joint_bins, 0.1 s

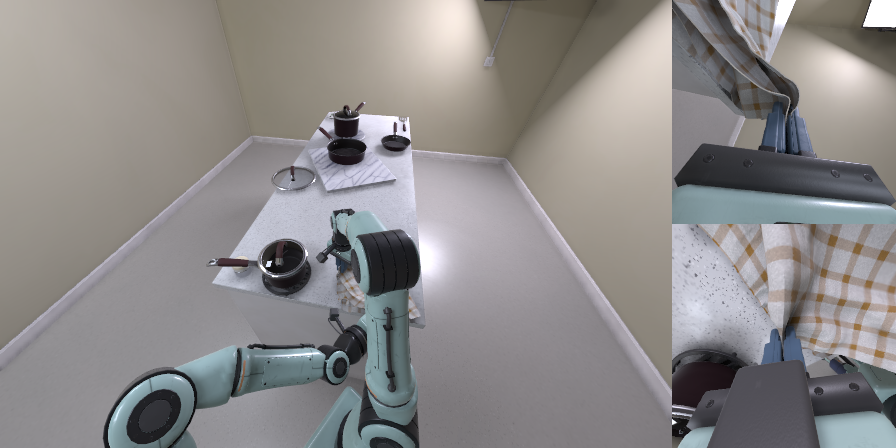R joints -26 14 -65 105 0 53 48, 303 -422 964, 0 0 -100, -100 -9 0, 7. L joints -29 59 44 123 -8 -32 -142, 88 -372 1012, -10 -96 -26, -12 -24 96, 7. Torso joints 332. Camera 10 -61 1623, 48 -54 -69, -75 -67 0

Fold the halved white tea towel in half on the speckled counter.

129 128 128 128 128 129 128 20 128 128 128 128 128 128 128 15 128
